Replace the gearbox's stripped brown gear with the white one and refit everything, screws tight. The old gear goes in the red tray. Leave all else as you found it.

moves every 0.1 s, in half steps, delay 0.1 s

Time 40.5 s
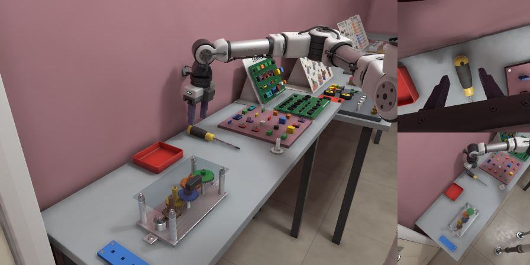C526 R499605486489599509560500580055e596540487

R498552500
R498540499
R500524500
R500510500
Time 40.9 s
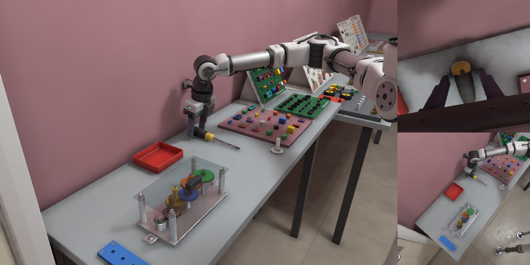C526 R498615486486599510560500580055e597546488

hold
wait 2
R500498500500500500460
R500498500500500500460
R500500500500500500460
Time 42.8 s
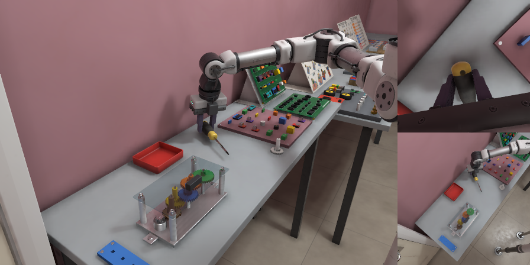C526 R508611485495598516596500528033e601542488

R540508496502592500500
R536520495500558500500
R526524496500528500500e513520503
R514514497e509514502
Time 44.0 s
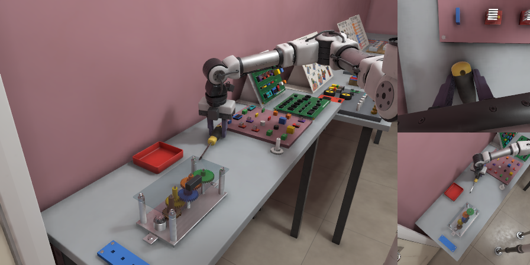C526 R518615484507598516593500463042e603543488

R500500500498500500500
R498498499489500505500
R498494499478500510500
R499494496465500515500
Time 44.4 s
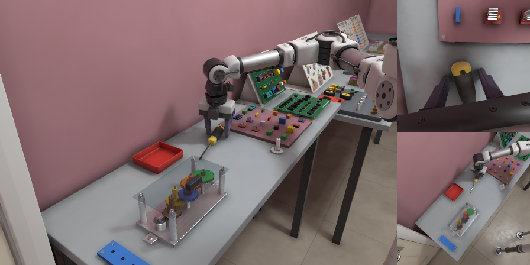C526 R517615484506599513593500463055e603544488

R499494494454502520500
R499496494448502522500
R499498494446500522500
R497500495448500522500
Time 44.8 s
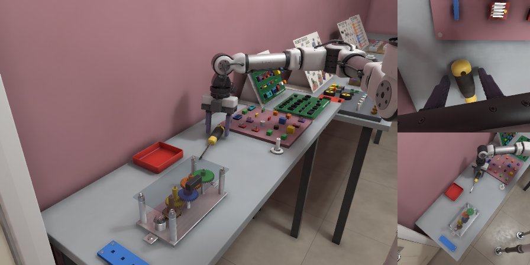C526 R517614483494599484593500462055e612553489

R497502495450502521500
R499502496459502517500
R499504496470500512500
R500502498485500506500
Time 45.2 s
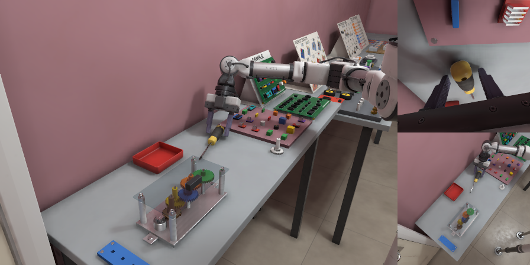C526 R517614482480586453592500462055e617565487

R500502498495500503500
hold
hold
hold
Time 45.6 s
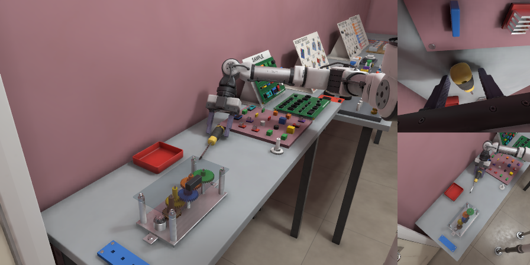C526 R517614482478582447592500462055e617568487

R501500504
R503500505500498500500
hold
R500500502
hold
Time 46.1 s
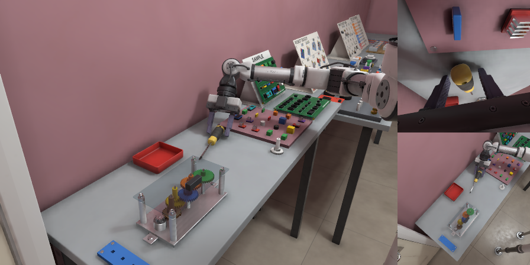C526 R517614483478582447593500462055e617568487

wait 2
R500500500500500500460
R500500500500500500460
R500500500500500500460
R500500500500500500460
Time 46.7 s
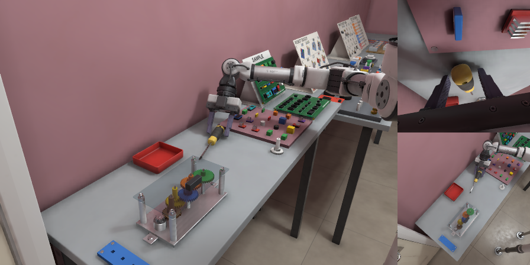C526 R517614483478582447593500462053e617568487

R500500500500500500467
hold
R500486500503500497500
R500464500509500496500
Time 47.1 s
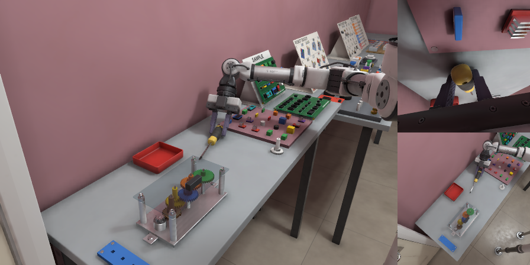C526 R517614483478582447593500462032e617568487

R500436498522500490500
R499414496539500484500
R494400491556498477500
R486396487566494475500
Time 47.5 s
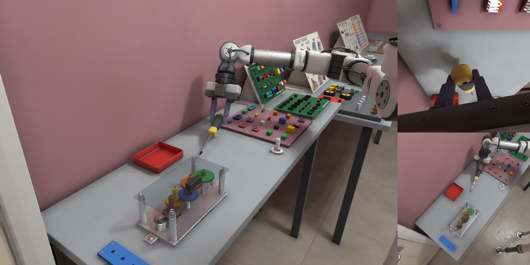C526 R517601482486592464593500462032e616557488

R475402482570486474500
R461408477572472475500
R453418471576460481500
R453428462575452487500
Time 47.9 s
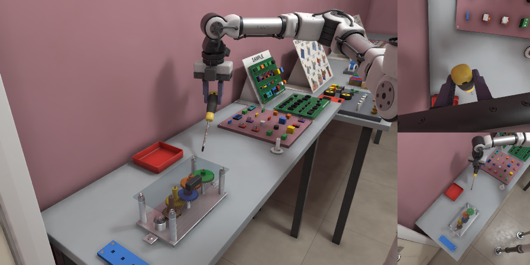C526 R511582478503599512597500475032e602529486

R466442455575450493500e436424458
R482454445574450498500e453456471
R501472440576452506500e466464473
R521490437575456512500e467476477
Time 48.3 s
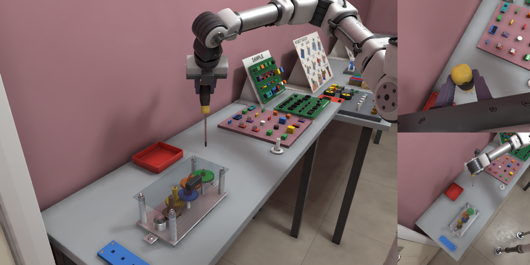C526 R505571468494579561600500510032e588513478

R529508443565466512500e462498487
R525526459544480510500e457516492
R515528480522492507500
R507516494
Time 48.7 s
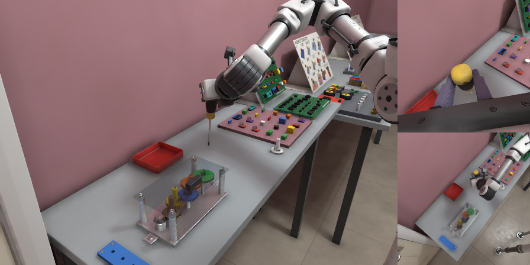C526 R510573458474549583595500530032e581512475

hold
R500500500500500500500
hold
R500500500502500500507
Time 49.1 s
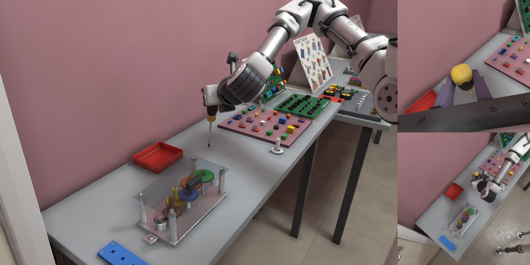C526 R511575458473547584595500531032e579512475

R500504500
R500506500
R500506500
R500504502498500499500
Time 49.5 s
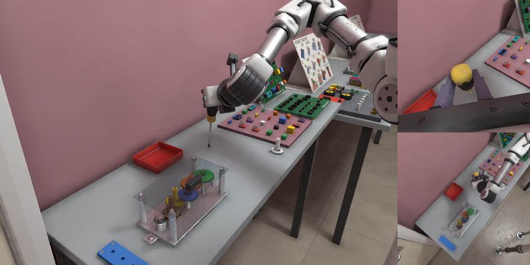C526 R511575458473546584595500531033e578512474

R500506502489500497500
R500506502475500492500
R500508502462500489507
R500510502453500485500
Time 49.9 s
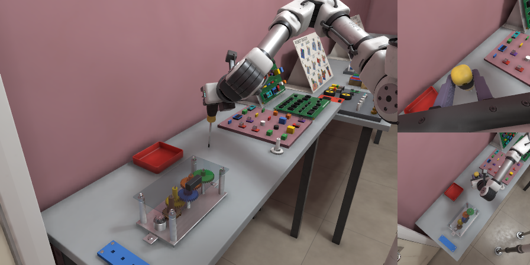C526 R511575458474555579595500531033e581513476

R500510500450500484500
R500510500448500482500e547540529
R500510500448500482500
R500510500449500484507
